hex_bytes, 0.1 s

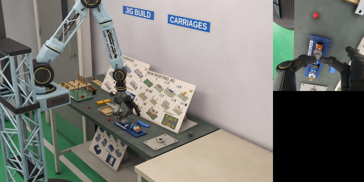R -75 957 2000, 8 99 -7, 67 -1 74, 9, tips 0 -19 158, 30 95 176, 0 13 160, -30 95 176. Base. Camera 1011, 0 36 93, 100 0 0

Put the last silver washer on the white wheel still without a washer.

803802818800800800FFF800800800800800800800800800800800800800800800
